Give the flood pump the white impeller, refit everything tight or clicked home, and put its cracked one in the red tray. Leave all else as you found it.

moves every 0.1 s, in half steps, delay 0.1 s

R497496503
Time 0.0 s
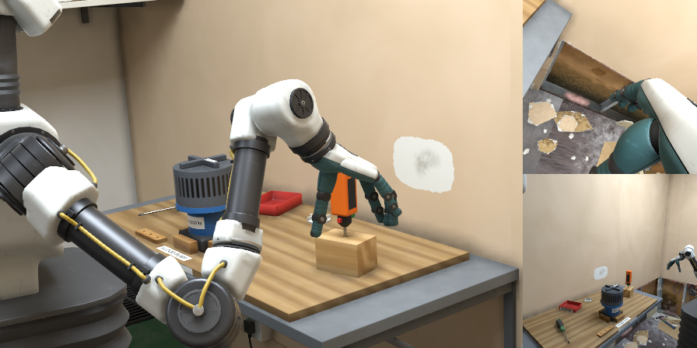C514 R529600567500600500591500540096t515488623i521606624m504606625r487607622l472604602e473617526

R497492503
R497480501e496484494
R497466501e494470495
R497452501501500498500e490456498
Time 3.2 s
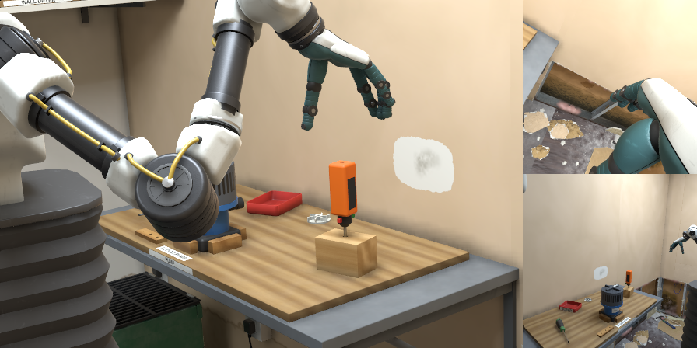C514 R528558566503600502591497541096t515488623i521606624m504606625r487607622l472604602e468573520

R499496488 B500502505
hold
hold
hold
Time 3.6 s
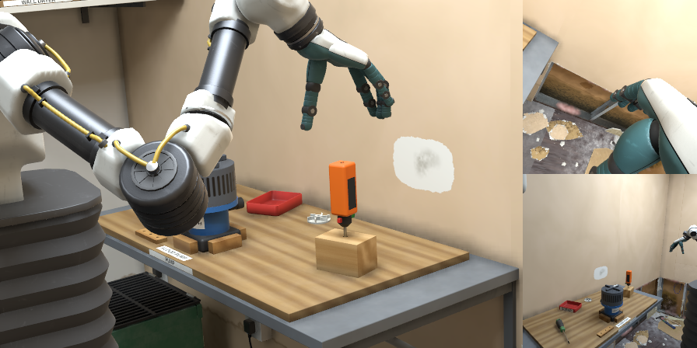C514 R528558566503600502591496541096t515488623i521606624m504606625r487607622l472604602e466567513

hold
hold
R498496504
R499496497 B500501502
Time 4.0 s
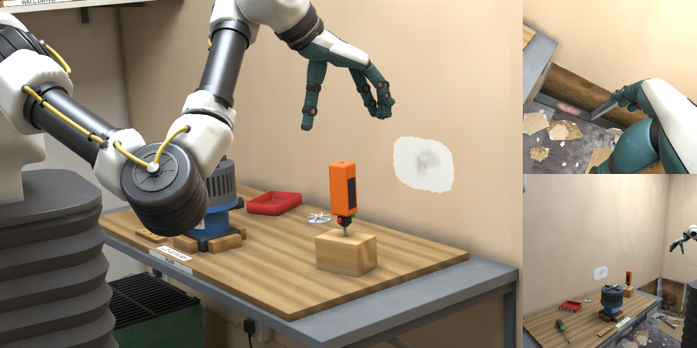C514 R528558566503600502591496541096t515488623i521606624m504606625r487607622l472604602e466568513

R498496490500502500500 B500502504
R497496488 B500502506
R498496490500502500500 B500502506
R499496493500502500500
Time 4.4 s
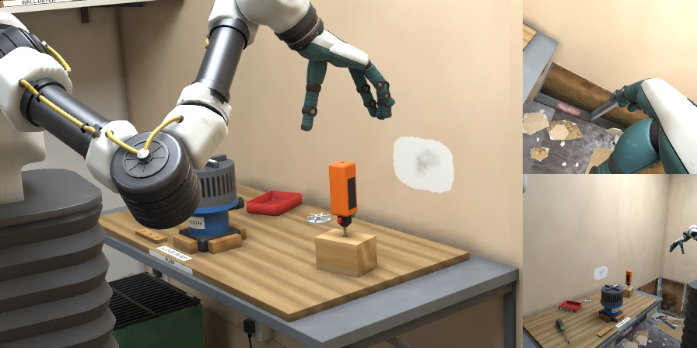C514 R528558566503600502591496541096t515488623i521606624m504606625r487607622l472604602e464563509

hold
hold
hold
B500501502
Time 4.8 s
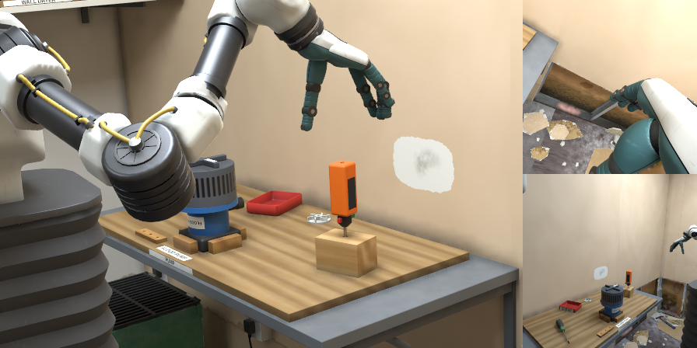C514 R528558565503600502591496541096t515488623i521606624m504606625r487607622l472604602e463560505

B500504509
B499508520
B498513532
B497518544
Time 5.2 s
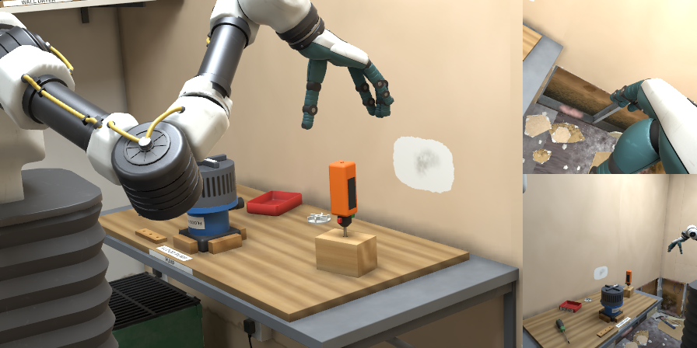C514 R528558575503600503589496546096t515488623i521606624m504606625r487607622l472604602e466560513

B497522554
B496526563
B495529570
B494531575
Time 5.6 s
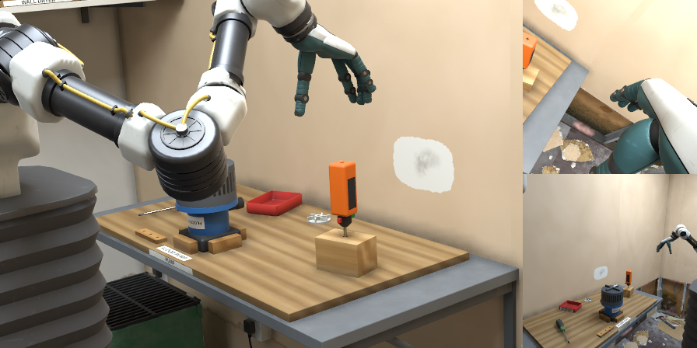C514 R524558605503600503581496559096t515488623i521606624m504606625r487607622l472604602e472560530

B494531577
B494532579
B494532578
B495531576
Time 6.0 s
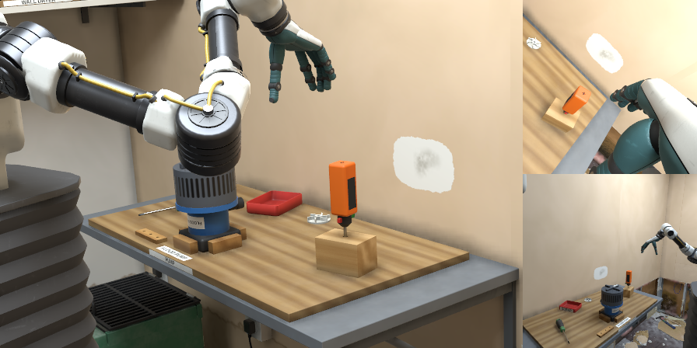C514 R510558647502600503565496576096t515488623i521606624m504606625r487607622l472604602e477560561

B495529571
B496526565
B496523556
B497519547
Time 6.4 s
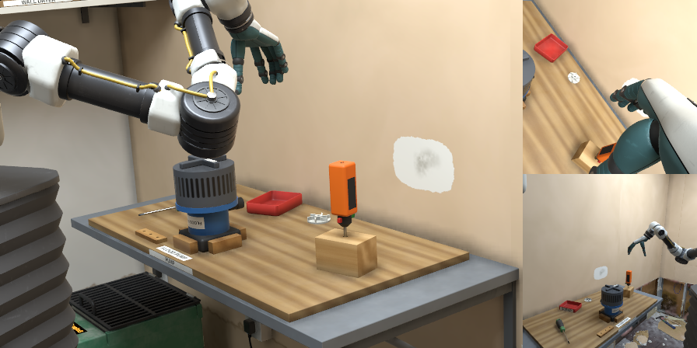C514 R490558681501600503549496587096t515488623i521606624m504606625r487607622l472604602e475560591

B498515536
B499510524
B499505512
hold
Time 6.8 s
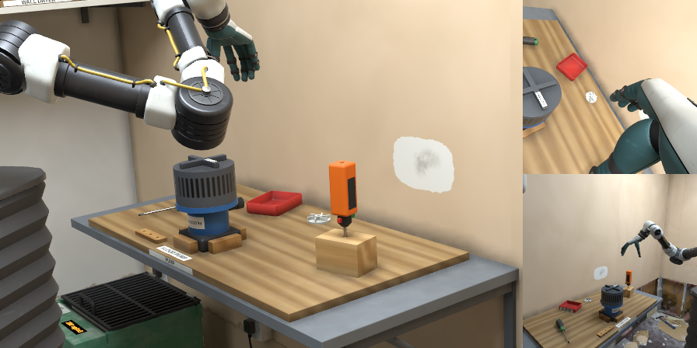C514 R478558696501600504540496592096t515488623i521606624m504606625r487607622l472604602e471560607

hold
hold
hold
hold
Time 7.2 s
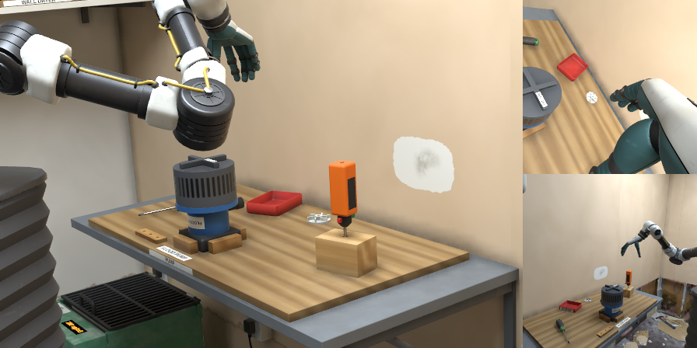C514 R479558695501600504540496592096t515488623i521606624m504606625r487607622l472604602e471560607

hold
hold
hold
hold
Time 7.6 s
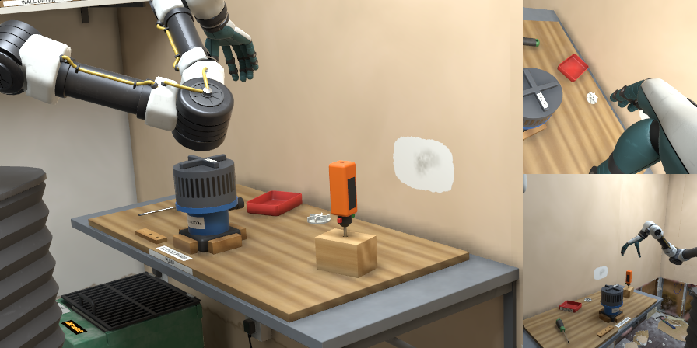C514 R479558695501600504540496592096t515488623i521606624m504606625r487607622l472604602e471560608

B501506496
B502520487
B504535477
R480490511 B506542473
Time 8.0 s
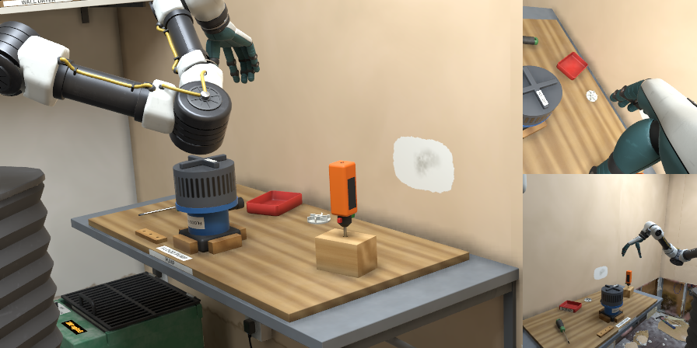C514 R476559693500600504543496590096t515488623i521606624m504606625r487607622l472604602e464561607

B505538475
B503526484
hold
hold
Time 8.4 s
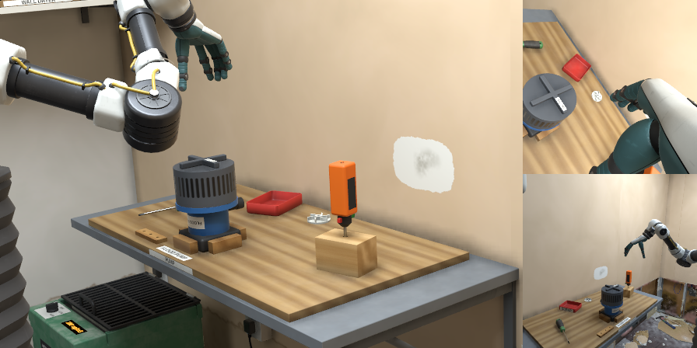C514 R464557695502600503547496588096t515488623i521606624m504606625r487607622l472604602e453560607

hold
hold
hold
hold
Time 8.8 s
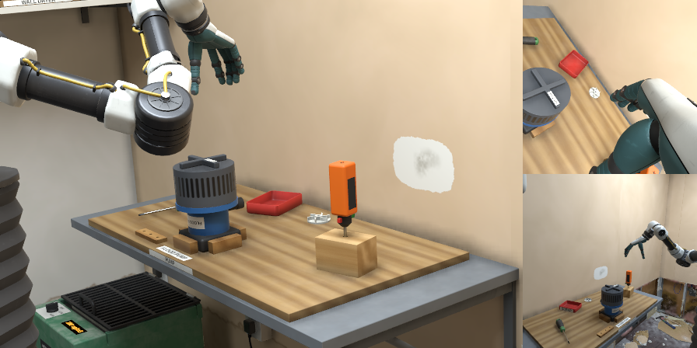C514 R469558692501600504548496588096t515488623i521606624m504606625r487607622l472604602e453560606

hold
hold
hold
hold
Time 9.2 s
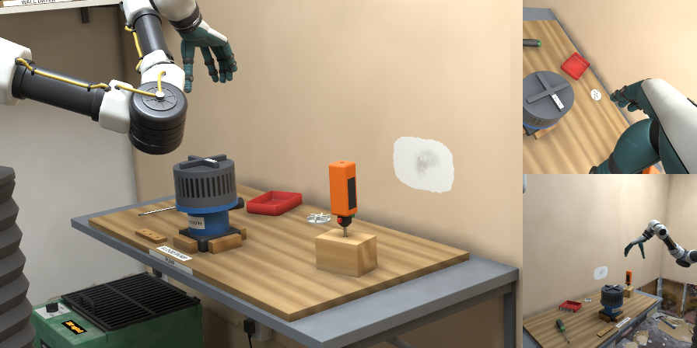C514 R467558694501600504547496588096t515488623i521606624m504606625r487607622l472604602e453560607

hold
hold
Ri501500500r500494501l500499500
Ri502500500m501500500r500467498l502482507
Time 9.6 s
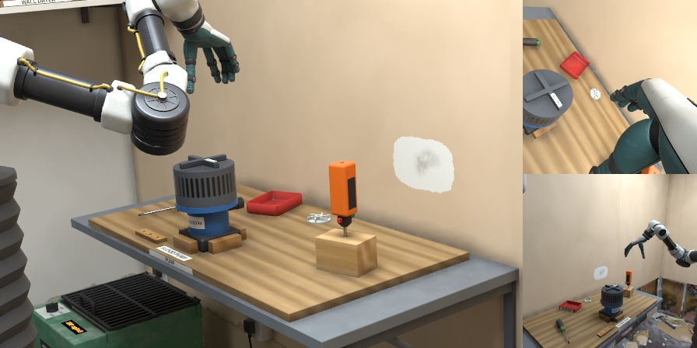C514 R468558693501600504547496588096t515488623i521606624m504606625r487607622l472604602e453560607

Rm502500500r502438474l505451500
Ri502500500r502445453l507437474
Rr503469452l505456455
Rl503484459
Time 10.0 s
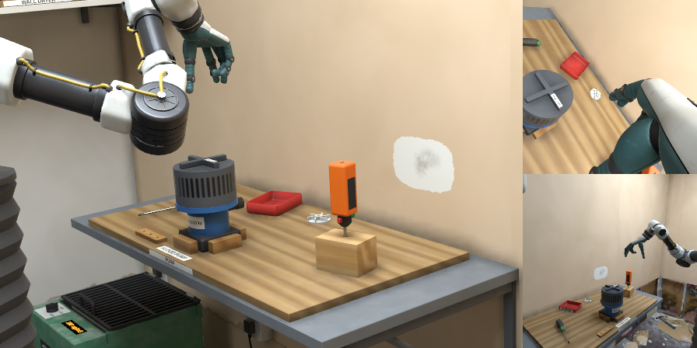C514 R468558693501600504547496588096t515488623i524605624m506606625r490541579l478539581e453560607

Rr500499491
Rl501500496
R496500509500498500500t500503501i500497501m500499500r500501496l500500497
R494508524500496500500t500507502i500495502m500496501l501500497
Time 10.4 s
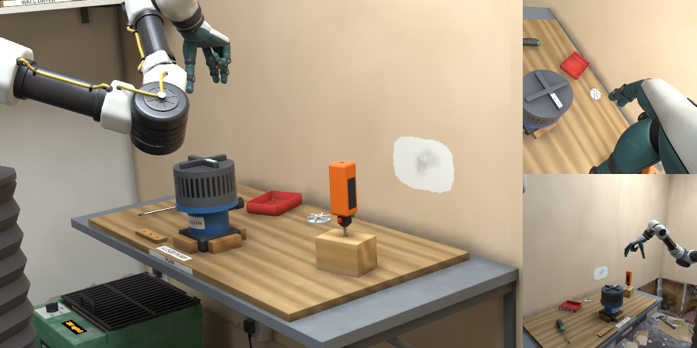C514 R468558693501600504547496588096t515488623i524605624m506606625r490540570l479539562e453560607

R490520537498492499500t500502500i500496501m500499500l500501498
R487526549498488499500t500513503i499491502m500493501r500500497l500501498
R486530555498486499500t500502500i500500499m500498499r500500499l500500501
R486530555497486501500t500502500i500503499m500496500l500500501
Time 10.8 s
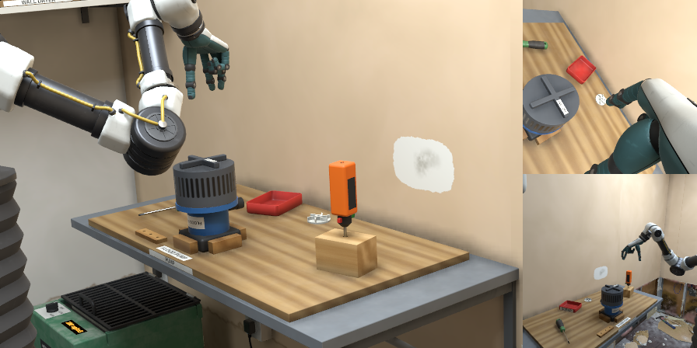C514 R466563702501600503541497591084t515498626i523593628m506601626r490540566l478539559e445576627

R485532552497488501500t500500499i501506498m500497500
R486530551498488499500t500502499i500504498m500495500
R486530551498488499500t500503500i500497498
R486530551498488499500t500504500m501496500
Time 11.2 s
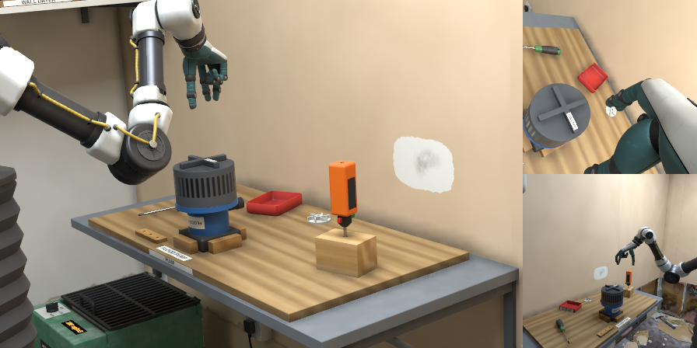C514 R464570713500600502532499595082t515499624i523595627m506596626r490540566l478539560e435583643

R486530551498486499500t500505500i501508498m501495500
R486530551500486500500i501512499
R486530551500488500500t500504500m500496500
R486528551501488498500t500504500m500495500
